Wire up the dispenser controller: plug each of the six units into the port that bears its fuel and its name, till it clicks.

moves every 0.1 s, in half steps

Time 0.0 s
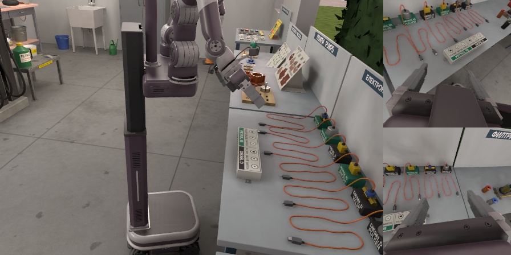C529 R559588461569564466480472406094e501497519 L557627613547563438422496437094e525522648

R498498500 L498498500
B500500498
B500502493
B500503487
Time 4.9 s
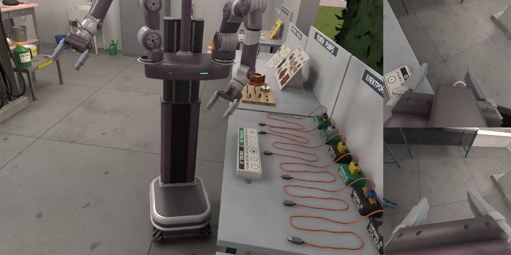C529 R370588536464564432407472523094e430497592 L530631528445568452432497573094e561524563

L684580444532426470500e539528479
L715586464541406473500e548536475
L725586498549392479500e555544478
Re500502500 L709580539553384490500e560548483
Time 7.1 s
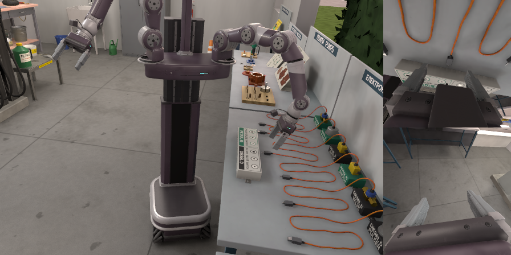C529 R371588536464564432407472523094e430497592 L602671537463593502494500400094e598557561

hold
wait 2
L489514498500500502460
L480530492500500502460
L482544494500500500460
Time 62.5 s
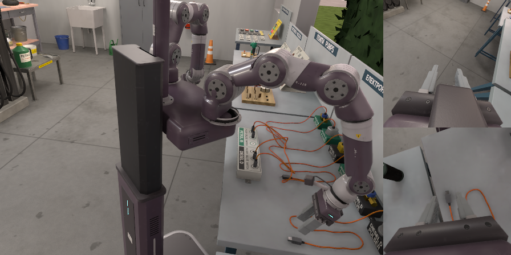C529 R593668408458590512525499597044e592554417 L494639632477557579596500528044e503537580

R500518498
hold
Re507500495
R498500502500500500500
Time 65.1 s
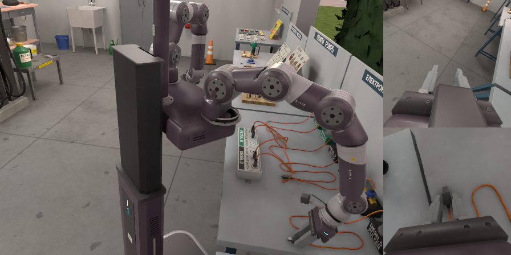C529 R594684407457590511525500597027e594570416 L494639632477557579596500528044e503537580

hold
hold
hold
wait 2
R497476505
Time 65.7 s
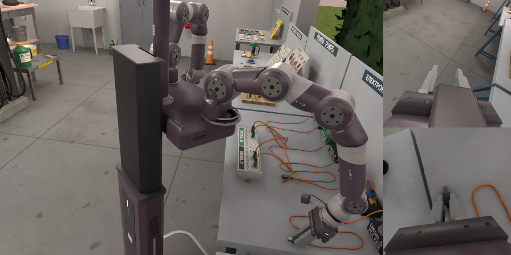C529 R594683407457590511525500597017e594570416 L494639632477557579596500528044e503537580

R497454512498498498500
R500438529499498494500
R500428549501500488500
R499426571499502484500
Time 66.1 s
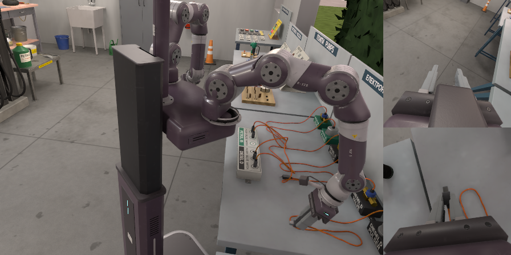C529 R595670415464593509524499597017e594554420 L494639632477557579596500528044e503537580

R497428589500500482500
R497434602500500480500
R495440609499500477500
R495448611497498477500
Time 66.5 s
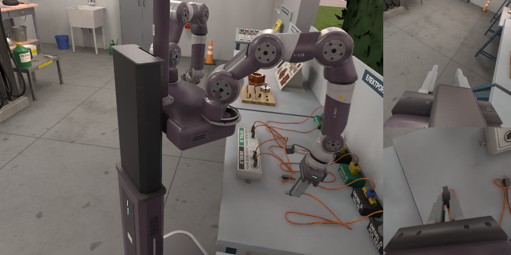C529 R595657435478597507523498597017e590534436 L494639632477557579596500528044e503537580

R494452613497498475500
R494456615498498473500e471444596 Le500500498
R492460615496500472500e458454601
R490466614496500471500
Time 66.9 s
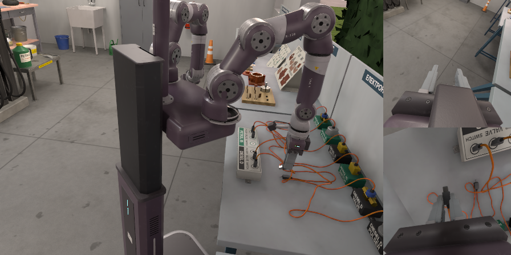C529 R593648463501600501522499598017e584522458 L494639632477557579596500528044e503537579

R489468618501498467500
R487470620503496466500
R484476623506496462500
R483484625503496458500
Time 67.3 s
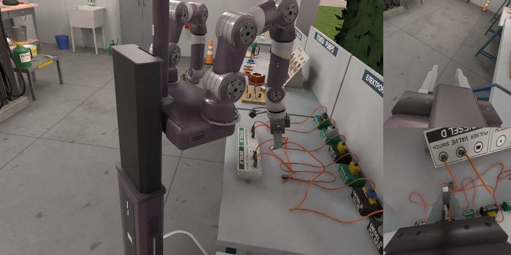C529 R591643486525597501519494598017e564519477 L494639632477557579596500528044e503537579

R480490621499496455500
R478496610494496450500
R476504595489498445500
R473514578484502443500
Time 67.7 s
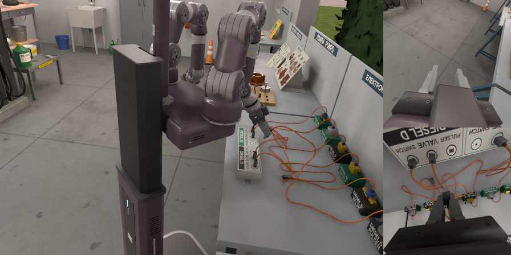C529 R586643512563578495514495599017e548527503 L494639632477557578596500528044e503537579

R471524559483504445500
R470540543485504448500
R473554529488504452500
R481560514493500466500
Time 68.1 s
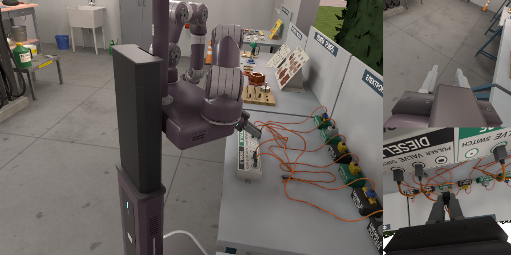C529 R580652521586548484517501598017e530553523 L494639632477558578596500528044e503537579

R487562505498498481500
R494550501499498494500
R496534499
R498518500
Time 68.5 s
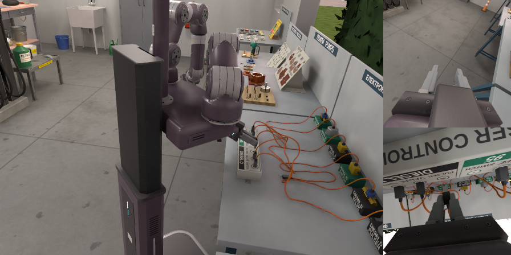C529 R579662521589543485516501599017e526568526 L494639632477558578596500528044e503537579

hold
hold
hold
hold
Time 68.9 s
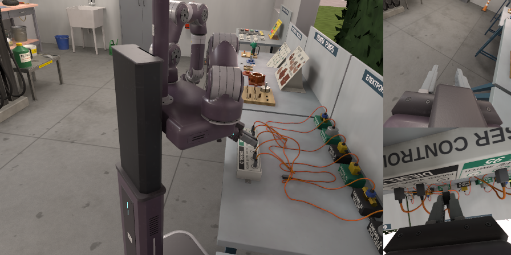C529 R579662522589543485516501599017e526569526 L494639632477558578596500528044e503537579

hold
R501498496
R501498494
hold
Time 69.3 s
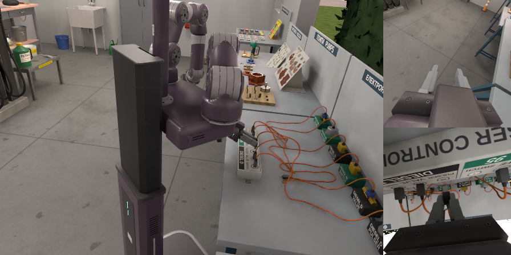C529 R579662521589543485516501599017e527569526 L494639632477558578596500528044e503537579

hold
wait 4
R497508497502498498500
R495514497
R495514497500498498500
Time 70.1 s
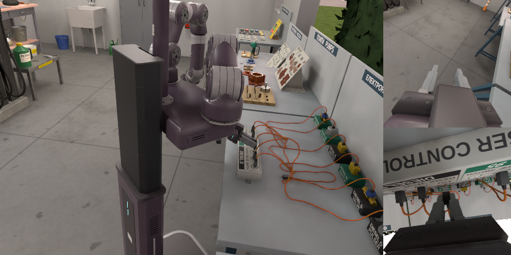C529 R578664521590542486515500599017e526571526 L494639632477558578596500528044e503537579

R497514497
R498512498
R500508498
R501508496
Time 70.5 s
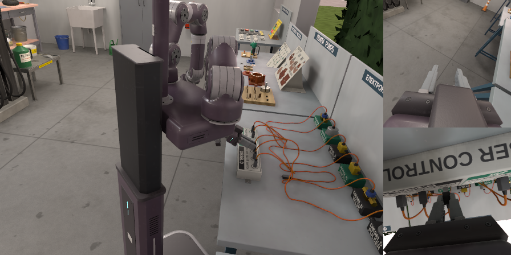C529 R578667521590542486515500599017e525574526 L494639632477558578596500528044e503537579

R500506498
hold
R500504498
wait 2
R501508496501500504500
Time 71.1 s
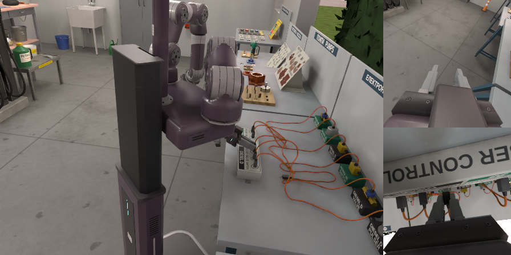C529 R578667521590542486515500599017e525575526 L494639632477558578596500528044e503537579

R503514497
R503520497501500506500
R503524497
R503528497502500509500
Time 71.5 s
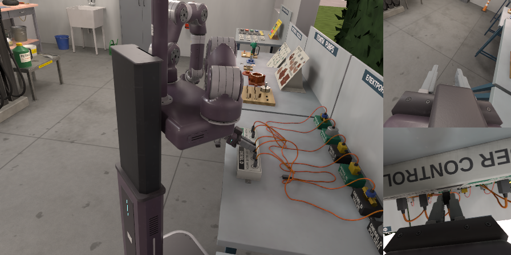C529 R578668521590542486515499599017e526576526 L493639632477557579596500528044e503537579

R505530497501500513500
hold
hold
R502514498501498506500
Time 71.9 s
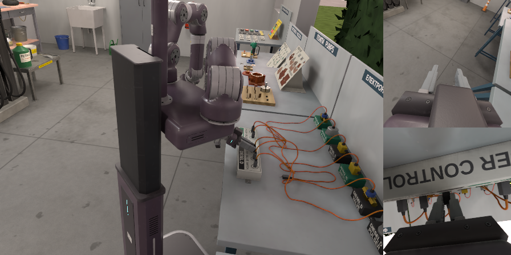C529 R578669521590542486515499599017e526577526 L493639632477557579596500528044e503537579

R500506498501498504500
R500502498502500502500
R500498498500500500500
hold
hold
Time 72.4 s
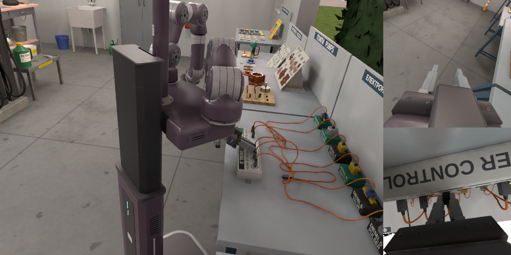C529 R578669521590542487515500599017e525577526 L494639632477558578596500528044e503537579

R500500498500500500527
R498500498
R487492501503496505500
R475478503508492512500
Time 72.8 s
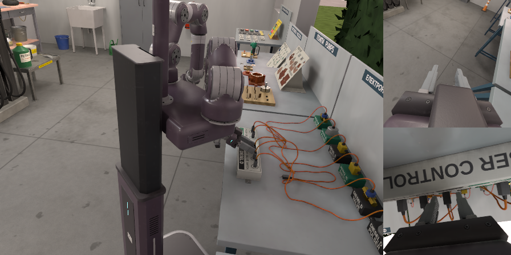C529 R577669522589544488514499599044e525575526 L494639632477558578596500528044e503537579

R473462502509490522500
R477452501511490533500
R486448497513490544500
R496446491516492548500
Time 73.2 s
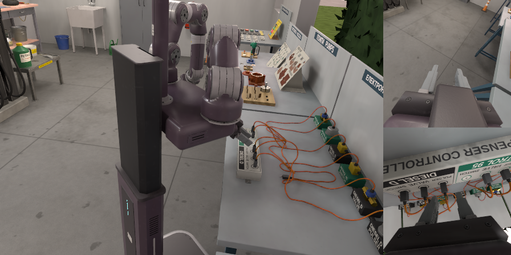C529 R572661523579561498507494600044e527553521 L494639632477558578596500528044e503537579

R505446487517494553500
R514448483515494554500
R526446473515496552500
R539444463513498552500
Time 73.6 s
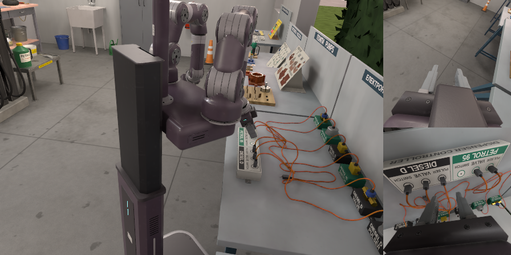C529 R575648519545588513507482598044e545528503 L494639632477557578596500528044e503537579

R558448447506500550500
R575458436498502547500
R584474432493502541500
R586498431491502541500
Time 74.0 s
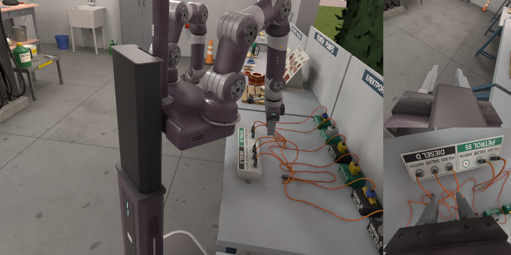C529 R590639507511598514513485598044e564517484 L494639632477557579596500528044e503537579

R585524430491502543500
R578544431493500543500
R562560442494498540500
R545570454495498534500
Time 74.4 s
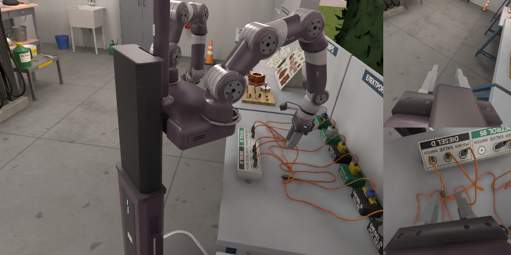C529 R605645495482598510517493598044e587531477 L494639632477558578596500528044e503537579

R527568471497500526500
R514562484496500518500
R506548493496498507500
R503534497
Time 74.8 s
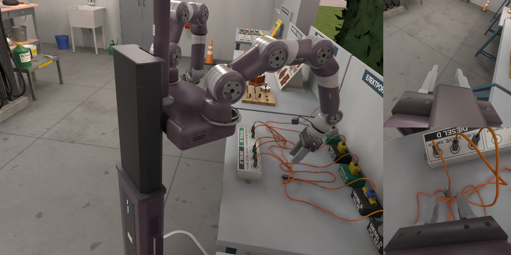C529 R610659489463593506516500599044e597548476 L494639632477557579596500528044e503537579

R498518498
hold
hold
R500498500
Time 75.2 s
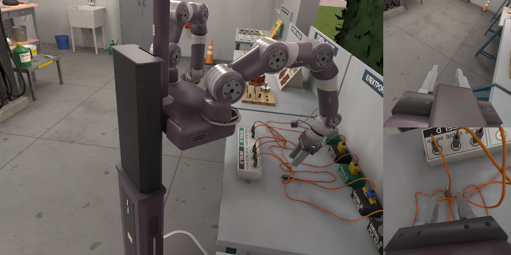C529 R611663489464593506516500599044e598550476 L494639632477557579596500528044e503537579

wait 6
R498498500
hold
hold
R482500490500500500483
